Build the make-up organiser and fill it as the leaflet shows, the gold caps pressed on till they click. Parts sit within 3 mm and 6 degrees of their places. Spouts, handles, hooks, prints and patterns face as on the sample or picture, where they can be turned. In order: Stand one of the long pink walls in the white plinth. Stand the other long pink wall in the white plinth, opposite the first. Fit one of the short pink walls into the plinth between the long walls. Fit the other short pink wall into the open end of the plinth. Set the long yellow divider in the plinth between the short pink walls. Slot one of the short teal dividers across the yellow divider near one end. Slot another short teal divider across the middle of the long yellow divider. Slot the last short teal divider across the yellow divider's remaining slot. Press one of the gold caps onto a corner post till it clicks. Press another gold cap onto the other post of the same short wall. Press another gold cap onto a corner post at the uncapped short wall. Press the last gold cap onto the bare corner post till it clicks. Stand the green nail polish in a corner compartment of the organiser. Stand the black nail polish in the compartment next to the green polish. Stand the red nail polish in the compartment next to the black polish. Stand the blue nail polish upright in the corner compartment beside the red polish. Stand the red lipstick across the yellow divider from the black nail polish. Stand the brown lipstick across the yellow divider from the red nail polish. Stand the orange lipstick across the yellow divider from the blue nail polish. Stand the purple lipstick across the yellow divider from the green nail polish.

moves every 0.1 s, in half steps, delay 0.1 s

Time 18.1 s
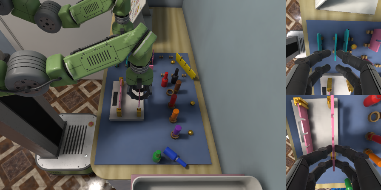C556 R501641345500600500600500500000t518494645i518507646m482507646r482493646e428590325 L483643412500600500600500500010t518513646i518487647m482486647r482513646e409605413

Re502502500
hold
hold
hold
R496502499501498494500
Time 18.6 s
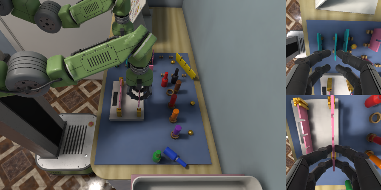C556 R501642345500600500600500501000t518494645i518507646m482507646r482493646e427590325 L483643412500600500600500500010t518513646i518487647m482486647r482513646e409605413

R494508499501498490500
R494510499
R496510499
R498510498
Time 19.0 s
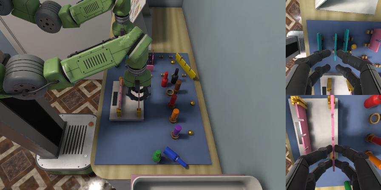C556 R501643345505600501600495502000t518494645i518507646m482507646r482493646e425593324 L483643412500600500600500500010t518513646i518487647m482486647r482513646e409605413

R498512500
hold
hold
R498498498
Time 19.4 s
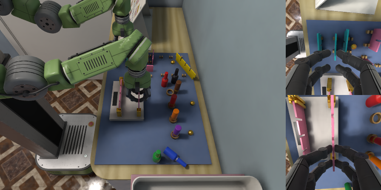C556 R501645345504600501600496501000t518494645i518507646m482507646r482493646e424594324 L483643412500600500600500500010t518513646i518487647m482486647r482513646e409605413

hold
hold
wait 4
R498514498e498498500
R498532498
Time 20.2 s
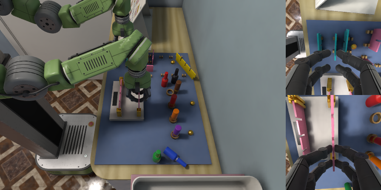C556 R501645345504600501600496502000t518494645i518507646m482507646r482493646e424594324 L483643412500600500600500500010t518513646i518487647m482486647r482513646e409604413

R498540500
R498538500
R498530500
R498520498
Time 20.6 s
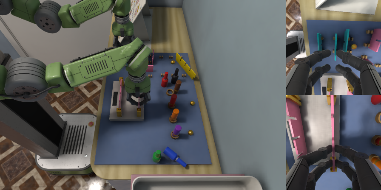C556 R501653345504600501600496502000t518494645i518507646m482507646r482493646e424596324 L483643412500600500600500501010t518513646i518487647m482486647r482513646e409604413

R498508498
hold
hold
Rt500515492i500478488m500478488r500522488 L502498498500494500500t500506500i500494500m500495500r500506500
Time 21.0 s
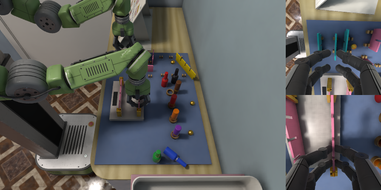C556 R501655345504600501600496502000t518494645i518507646m482507646r482493646e424597324 L483643412500600500600500500010t518513646i518487647m482486647r482513646e409604413

Rt500499500i500499500m500499500r500501500 L507498495500486500500t500508500i500492500m500492500r500508500
Ri500501500m500501500r500499500 L519504489500466500500e522494497
R498502500500498500500t500499500i500501500m500501500r500499500 L530512484500444500500m500496500e530494496
Rt500499499i500501499m500501499r500499499 L542516480500428500500
